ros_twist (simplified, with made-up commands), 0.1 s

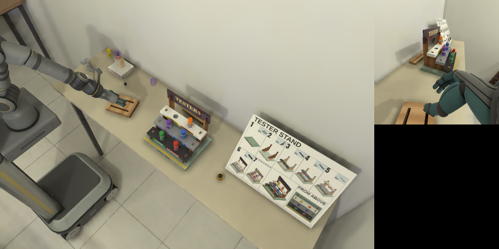R 417 -293 136, 59 11 -80, -2 -99 -15, 35, tips 13 15 105, 18 64 105, 3 63 105. Base. Camera -44 -1075 1171, 44 35 -83, 63 -77 0

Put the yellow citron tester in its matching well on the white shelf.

twist: {linear: {x: 0.079, y: 0.247, z: 0.008}, angular: {x: -0.07, y: -0.02, z: -0.05}}
gripper: {position: 0.035}
thumb: {thumb_x: 0.000, thumb_y: 0.000, thumb_z: 0.000}
index: {index_x: 0.000, index_y: 0.000, index_z: 0.000}
middle: {middle_x: 0.000, middle_y: 0.000, middle_z: 0.000}
cmd_vel: {linear: {x: 0.000, y: 0.000}, angular: {z: 0.00}}
